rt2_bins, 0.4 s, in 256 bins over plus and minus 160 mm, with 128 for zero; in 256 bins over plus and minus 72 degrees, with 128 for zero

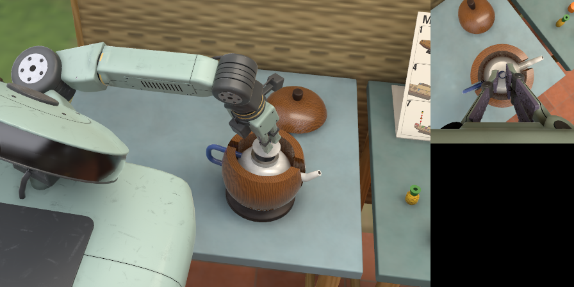R 596 -256 185, 36 -25 -90, -57 -82 0, 14. Base. Camera -326 -285 1147, 67 10 -73, 17 -99 3

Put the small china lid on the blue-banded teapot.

0 127 129 119 128 128 128 237 128 128 128
